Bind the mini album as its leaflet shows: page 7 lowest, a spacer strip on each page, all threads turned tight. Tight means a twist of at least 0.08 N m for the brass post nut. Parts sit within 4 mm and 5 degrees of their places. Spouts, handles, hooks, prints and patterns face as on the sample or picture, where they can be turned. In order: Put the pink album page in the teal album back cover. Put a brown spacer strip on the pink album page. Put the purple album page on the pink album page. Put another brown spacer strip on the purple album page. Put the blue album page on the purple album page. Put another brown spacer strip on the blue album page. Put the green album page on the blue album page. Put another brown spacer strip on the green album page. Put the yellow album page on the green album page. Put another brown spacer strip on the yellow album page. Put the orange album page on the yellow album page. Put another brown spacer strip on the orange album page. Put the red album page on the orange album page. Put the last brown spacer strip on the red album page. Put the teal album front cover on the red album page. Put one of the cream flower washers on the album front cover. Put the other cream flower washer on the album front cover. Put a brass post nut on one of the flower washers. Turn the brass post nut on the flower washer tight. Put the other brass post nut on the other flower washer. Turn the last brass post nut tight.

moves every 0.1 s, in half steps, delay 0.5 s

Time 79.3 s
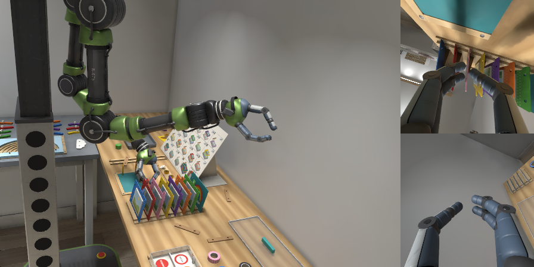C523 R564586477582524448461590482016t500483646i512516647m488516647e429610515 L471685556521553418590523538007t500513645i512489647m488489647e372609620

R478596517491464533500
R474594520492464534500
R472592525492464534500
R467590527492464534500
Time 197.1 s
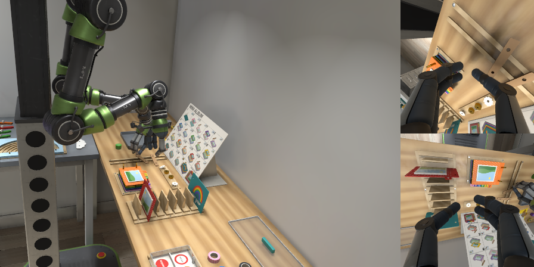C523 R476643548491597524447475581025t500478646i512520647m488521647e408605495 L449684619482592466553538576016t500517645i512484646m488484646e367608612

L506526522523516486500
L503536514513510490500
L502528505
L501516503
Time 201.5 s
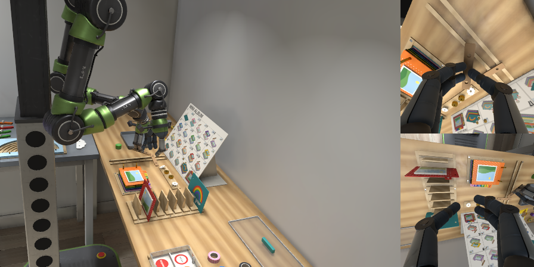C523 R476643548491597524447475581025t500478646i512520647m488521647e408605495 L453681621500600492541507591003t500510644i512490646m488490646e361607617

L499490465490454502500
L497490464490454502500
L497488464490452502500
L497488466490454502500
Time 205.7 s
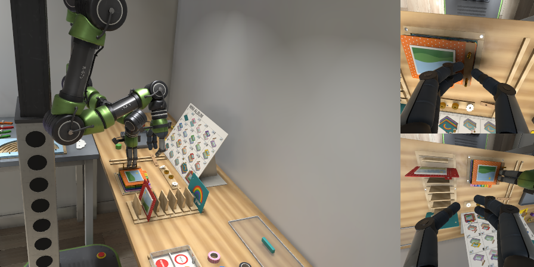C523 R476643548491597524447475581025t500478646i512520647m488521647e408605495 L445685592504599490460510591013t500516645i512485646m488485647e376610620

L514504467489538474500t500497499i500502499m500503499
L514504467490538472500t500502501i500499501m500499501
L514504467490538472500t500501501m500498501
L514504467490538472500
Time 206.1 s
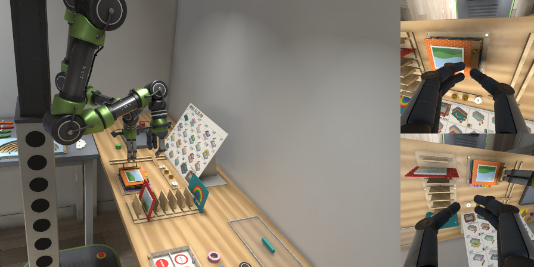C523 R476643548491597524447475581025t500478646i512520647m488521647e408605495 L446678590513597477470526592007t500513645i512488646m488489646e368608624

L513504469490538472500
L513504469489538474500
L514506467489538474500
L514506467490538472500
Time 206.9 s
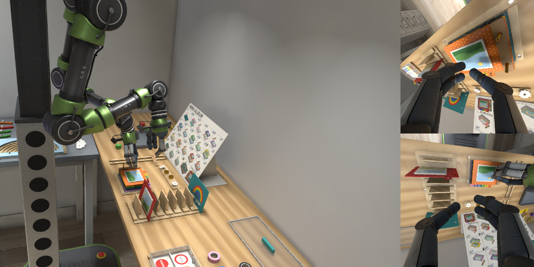C523 R476643548491597524447475581025t500478646i512520647m488520647e408605495 L451679579527586457522538590007t500512646i512488646m488489647e361606630

L515504469489536474500
L516506468489536474500
L516506466490538472500
L516506468490538472500
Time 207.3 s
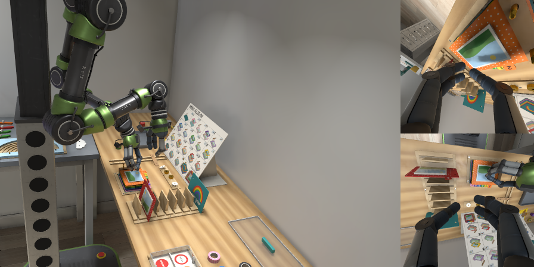C523 R476643548491597524447475581025t500478646i512520647m488521647e408605495 L454680573529579445548537579007t500512646i512488646m488489647e359605631

L516506466489538474500
L520512456490532476500
L524520447493526480500
L521524444495518485500
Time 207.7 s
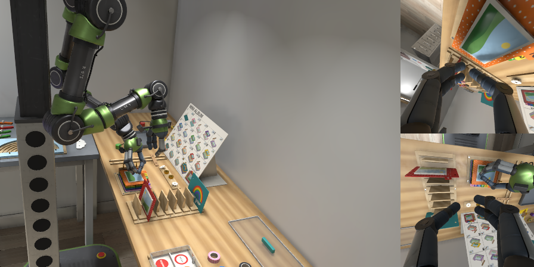C523 R476643548491597524447475581025t500478646i512520647m488521647e408605495 L456681567527571435569533564007t500512646i512488646m488489647e358605630

L518524451
L509516467
hold
hold
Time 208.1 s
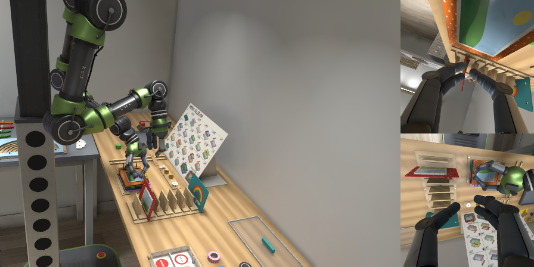C523 R476643548491597524447475581025t500478646i512520647m488520647e408605495 L459682560522563425585524546007t500512646i512488646m488489647e360606627

hold
hold
L505504487499498502500
L511508474498498504500
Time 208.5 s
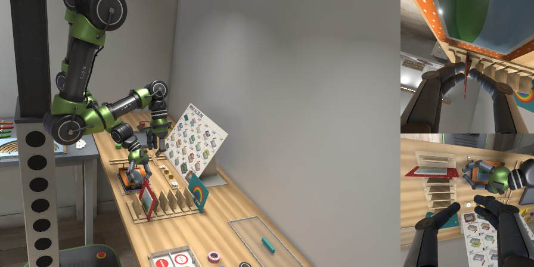C523 R476643548491597524447475581025t500478646i512520647m488521647e408605495 L462686552521561423589521540007t500512646i512488646m488489647e368608625

L514508467
L513506469
L509508473
L509508473
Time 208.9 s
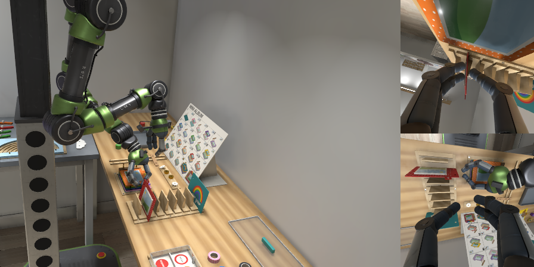C523 R476643548491597524447475581025t500478646i512520647m488521647e408605495 L462686552521561423589521540007t500512646i512488646m488489647e368608625

L507508477
L507506479
L504504484
hold
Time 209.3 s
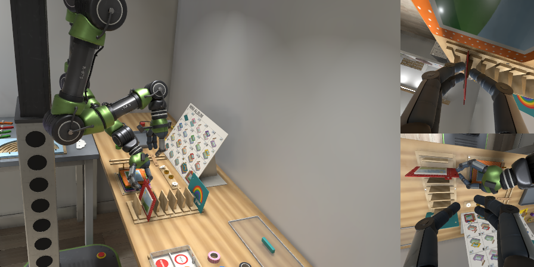C523 R476643548491597524447475581025t500478646i512520647m488521647e408605495 L464688547520560423588522541007t500512646i512488646m488489647e372609623

hold
Lt500496500i500504500m500504500
Lt500495500i500505500m500505500
Lt500495500i500505500m500505500
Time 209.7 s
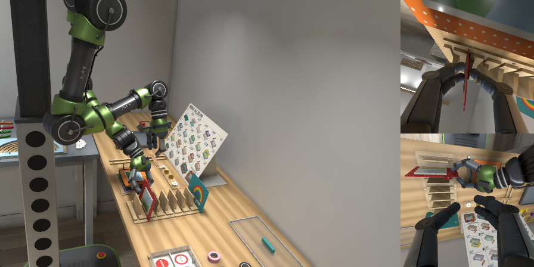C523 R476643548491597524447475581025t500478646i512520647m488521647e408605495 L466689543520560423588522541007t500512646i512488646m488489647e376610621

Lt500495500i500505500m500505500
Lt500496498i500502499m500503499
Lt500493496i500505497m500506497
Lt500490494i500507496m500508495
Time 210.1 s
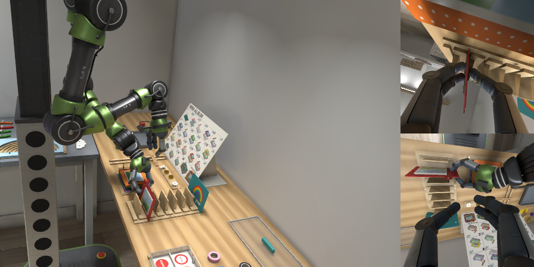C523 R476643548491597524447475581025t500478646i512520647m488520647e408605495 L466689543520561423588522541004t500511646i512490647m488490647e377610621

hold
Lt500490495i500508497m500508496
Lt500490496
Lm500509497
hold
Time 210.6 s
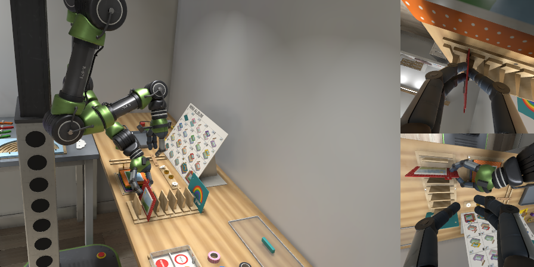C523 R476643548491597524447475581025t500478646i512520647m488521647e408605495 L466689543520561423588522541000t500508645i512493646m488493647e377610621

hold
L496484514
L493468527
L488458545
L482454560
L475452581500500500500
L467448601
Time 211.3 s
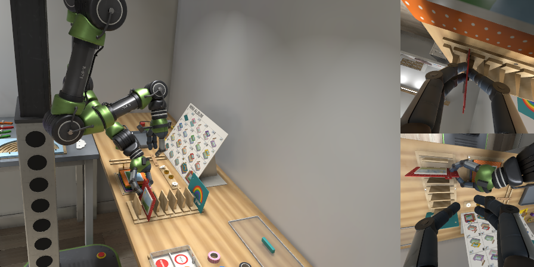C523 R476643548491597524447475581025t500478646i512520647m488521647e408605495 L466689543520561423588522541000t500507645i512493646m488493647e377610621

L461444614500500500500
L458444617499500502500
L460450607495500511500
L464460591492500520500
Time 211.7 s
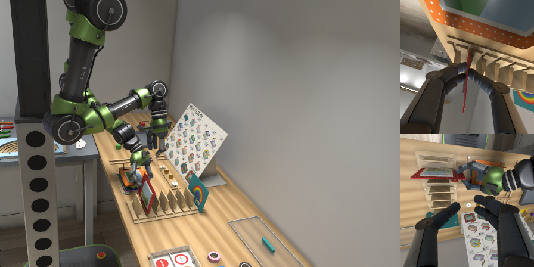C523 R476643548491597524447475581025t500478646i512520647m488520647e408605495 L465683549520561423588522541000t500507645i512493646m488493647e371609624

L472476562487500531500
L480492537484500539500
L487504521482500544500
R500500500 L489510515481498546500
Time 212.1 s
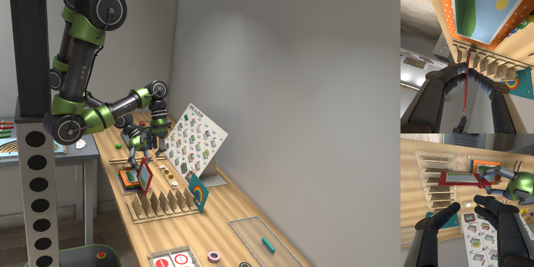C523 R476643548491597524447475581025t500478646i512520647m488521647e408605495 L459675567520561423588523541000t500507645i512493646m488493647e355605623

L490510513481498546500
L488510512483498545500
L490510513483498545500
L488510512483500545500
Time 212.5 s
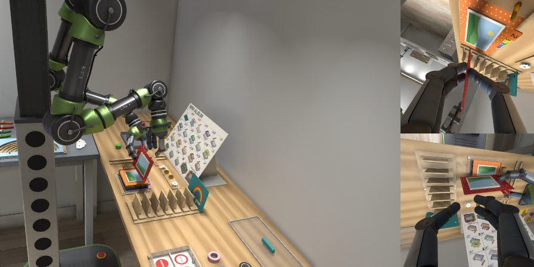C523 R476643548491597524447475581025t500478646i512520647m488520647e408605495 L453669580511558419583539540000t500507645i512493646m488493647e351604613

L488512512482500544500
L489510511482498544500
L489510511482498544500
L488510512482498544500
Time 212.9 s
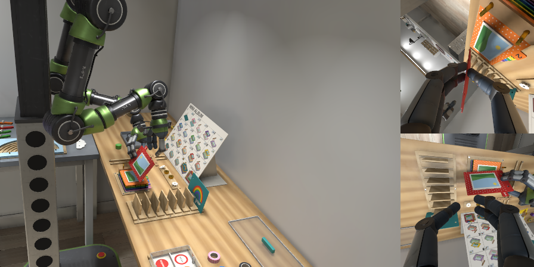C523 R476643548491597524447475581025t500478646i512520647m488521647e408605495 L451671582498550413569564535000t500507645i512493646m488493647e359606611

L488510512482500544500
L488510512483500545500
L488510512483500545500
L486512512483498545500
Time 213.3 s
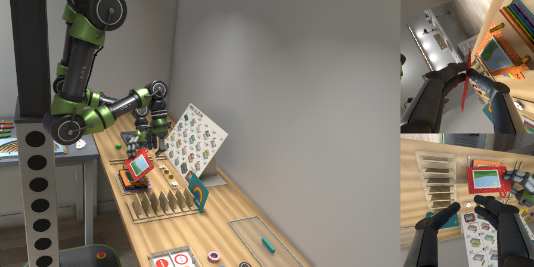C523 R476643548491597524447475581025t500478646i512520647m488521647e408605495 L449673584487538409549583527000t500507645i512493646m488493647e369609611

L487514510482498542500
L487518510483498541500
L491528507488500530500
L494536504492500518500
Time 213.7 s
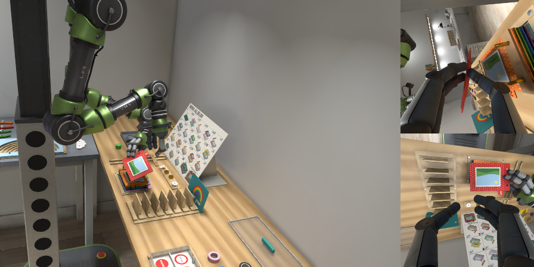C523 R476643548491597524447475581025t500478646i512520647m488521647e408605495 L447674586479523405525595518000t500507645i512493646m488493647e379610613

L496530500
hold
hold
hold
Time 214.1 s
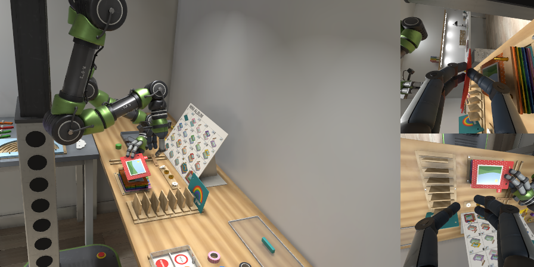C523 R476643548491597524447475581025t500478646i512520647m488521647e408605495 L445676588477508403499600508000t500507645i512493647m488493647e389610616

hold
L496508509496500498500
L495516517493500497500
L493520521491500496500
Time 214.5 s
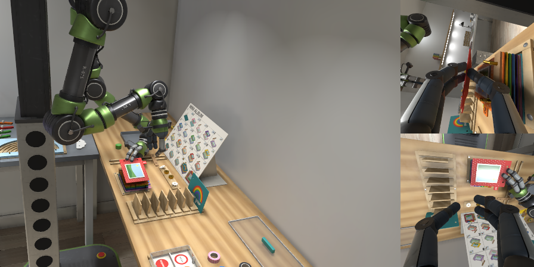C523 R476643548491597524447475581025t500478646i512520647m488520647e408605495 L445681588476502403491599504000t500507645i512493647m488493647e395610619

L494516519
L495512513503500497500
L496506505513500495500
L496504500520500493500
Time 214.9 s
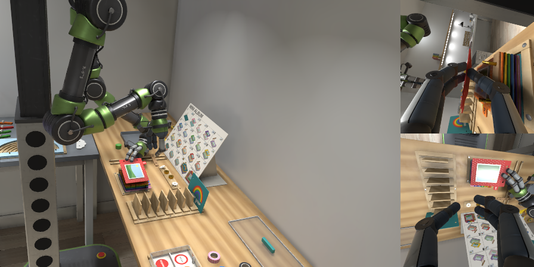C523 R476643548491597524447475581025t500478646i512520647m488521647e408605495 L444681589476502403491599504000t500507645i512493647m488493647e396610619

L496502498523502492500
L498502499525502493500
L501502498525502493500
L501502498525502493500
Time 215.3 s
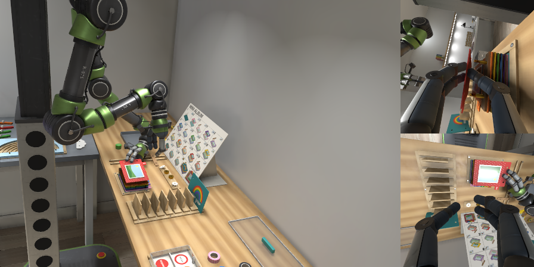C523 R476643548491597524447475581025t500478646i512520647m488521647e408605495 L444684592476499403492600501000t500507645i512493647m488493647e400609621

L499502497524502495500t500491496m500509495
L498502499524502495500
L496502498524502495500t500493497i500506497m500507497
L498502499524500495500t500498499i500502499m500502499
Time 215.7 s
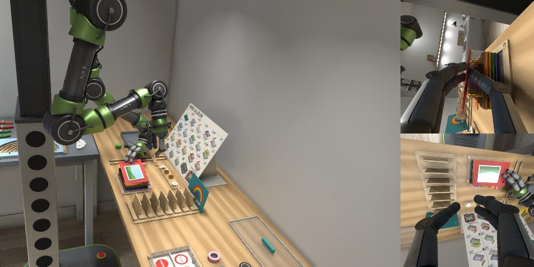C523 R476643548491597524447475581025t500478646i512520647m488520647e408605495 L444685592476512404497599513000t500507645i512493647m488493647e393610618

L499502497522500494500t500501500i500499500m500499501
Lt500502499i500497500m500498500
L498502499t500503499i500496500m500497500
Lt500503500m500497500
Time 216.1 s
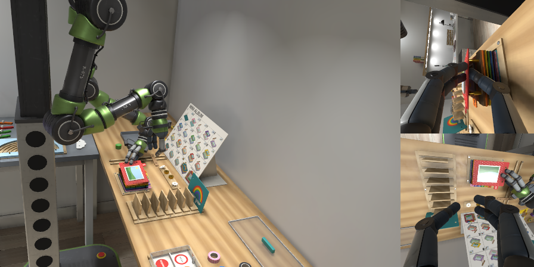C523 R476643548491597524447475581025t500478646i512520647m488520647e408605495 L444686592475527407500596527000t500508645i512493646m488493646e387610616

hold
hold
Lt500504501
hold
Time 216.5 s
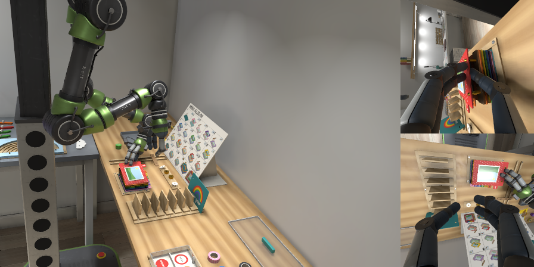C523 R476643548491597524447475581025t500478646i512520647m488521647e408605495 L444687592476539411504592539001t500509645i512492646m488492647e382610614

Lt500505502
Lt500505502
Lt500506502
hold
Lt500506502
L499500508502500501500t500507502
L497500518504500500500
L497498527507500499500
L498496532508502497500t500506502
L497484529512502496500
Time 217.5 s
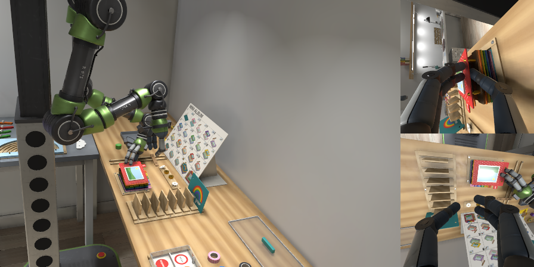C523 R476643548491597524447475581025t500478646i512520647m488520647e408605495 L444687592476540411504592540004t500510644i512489646m488489647e382610614

L496468526518502494500t500506501i500497500m500496500
L501462524524508490500t500502499i500496500m500495500
L508468527526514485500t500500499i500496500
L518480534527522481500
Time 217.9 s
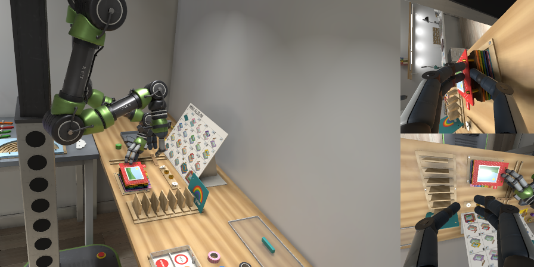C523 R476643548491597524447475581025t500478646i512520647m488521647e408605495 L443687594476542412504591542006t500512645i512489646m488489647e382610614

L524492536526526478500
L530498538527528477500
L530502538528530475500
L529502540528530475500
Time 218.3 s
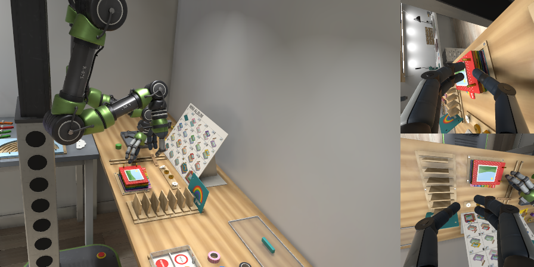C523 R476643548491597524447475581025t500478646i512520647m488521647e408605495 L443683599476550417508586550015t500519646i512487646m488487647e378610613

L528502538528530475500
L526502537528530475500
L526502537528530475500
L525502539528530475500
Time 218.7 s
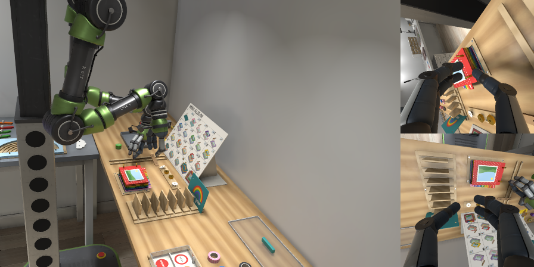C523 R476643548491597524447475581025t500478646i512520647m488520647e408605495 L447681606473566430525575561016t500518646i512484646m488484647e377610613

L527504539525528476500
L527504539526528474500
L528504538528530475500
L526504537528530475500
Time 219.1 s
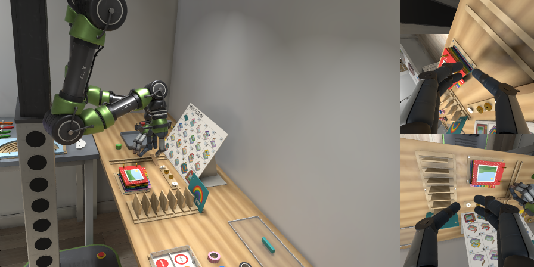C523 R476643548491597524447475581025t500478646i512520647m488521647e408605495 L452682613473580446547560565016t500518646i512484646m488484647e377610613

L526504537528530475500
L525502539528528475500
L525502539528528475500
L524508536525528476500
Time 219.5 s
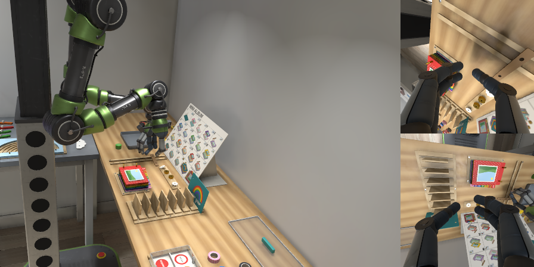C523 R476643548491597524447475581025t500478646i512520647m488520647e408605495 L457683620477590464565542563016t500518646i512484646m488484647e375610613

L522514535524528478500
L517526527518520482500
L510536517512512488500
L504532506
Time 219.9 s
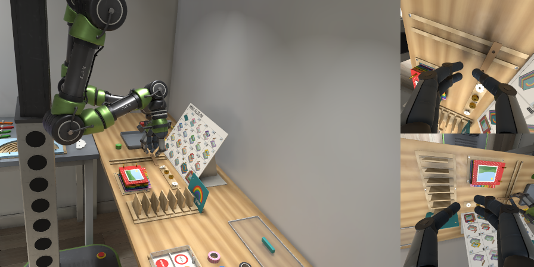C523 R476643548491597524447475581025t500478646i512520647m488520647e408605495 L462684627486598483581521555016t500518646i512484646m488484647e372609613

hold
L500506500
hold
hold
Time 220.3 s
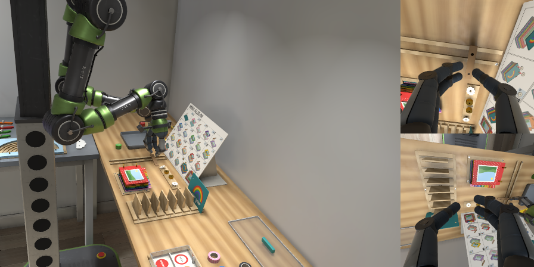C523 R476643548491597524447475581025t500478646i512520647m488520647e408605495 L467686633498600498590503544016t500518646i512484646m488484647e369609613

hold
L498512499
L498524499
L498532499
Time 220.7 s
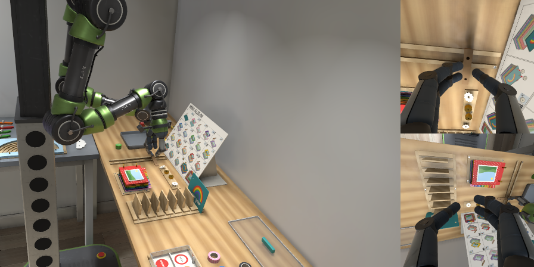C523 R476643548491597524447475581025t500478646i512520647m488520647e408605495 L467690634500600500591500542016t500518646i512484646m488484647e370609613

L498528499
L498518499
hold
hold
Lt500495500i500504500m500505500
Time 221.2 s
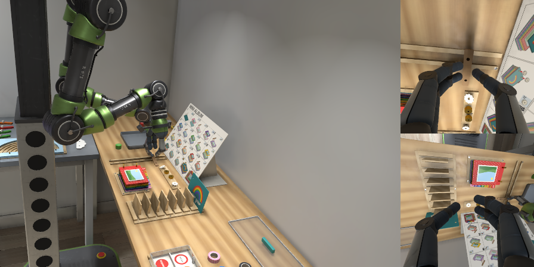C523 R476643548491597524447475581025t500478646i512520647m488520647e408605495 L467692634500600500591500542016t500518646i512484646m488484647e370609613

Li500505500m500506500
Lt500495500
Lt500499500i500502500m500501500
Lt500495498i500503499m500504498
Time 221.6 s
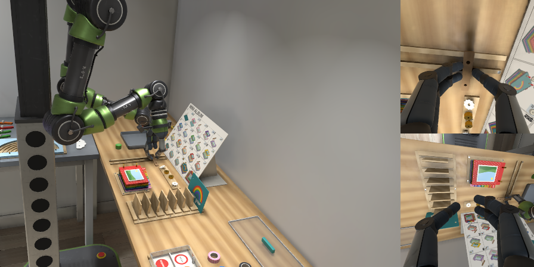C523 R476643548491597524447475581025t500478646i512520647m488520647e408605495 L467696634501600500591499542016t500518646i512484646m488484647e372609613

Lt500494497i500504498m500505497
Lt500493497i500505498m500506498
hold
Lt500496499m500504499
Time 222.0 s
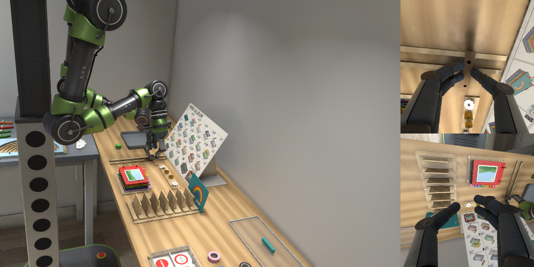C523 R476643548491597524447475581025t500478646i512520647m488520647e408605495 L467696634501600500591499542010t500514646i512487647m488488647e372609613

Lt500495498i500503499
Lt500494498i500504499m500505498
Lt500493497m500506498
Lt500492497i500505498
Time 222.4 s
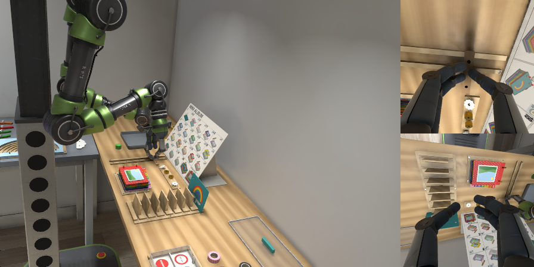C523 R476643548491597524447475581025t500478646i512520647m488521647e408605495 L467696634501600500591499542003t500510644i512490645m488491646e372609613

L498494499i500506498m500507498
L498484499m500507497
L500464500
L500440500
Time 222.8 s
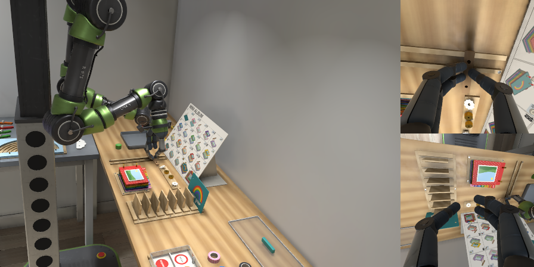C523 R476643548491597524447475581025t500478646i512520647m488521647e408605495 L467696634501600500591499542003t500510644i512490646m488491646e372609613

L496434494499492502500
L490442483497478503500
L485462474494464504500
L483476469492456503500
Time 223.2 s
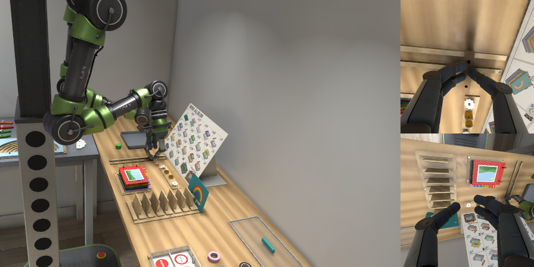C523 R476643548491597524447475581025t500478646i512520647m488520647e408605495 L467695634500600500591500542002t500510644i512490646m488491646e371609613

L483486467493454501500
L482490466493454501500
L482492466492452503500
L482492466492452503500
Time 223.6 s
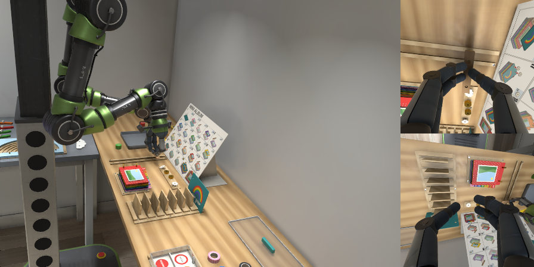C523 R476643548491597524447475581025t500478646i512520647m488520647e408605495 L467685633500600499589500546002t500510645i512491646m488491646e368609613

L482490466492452503500
L482490466494452504500
L482490466492452503500
L482492466492454503500
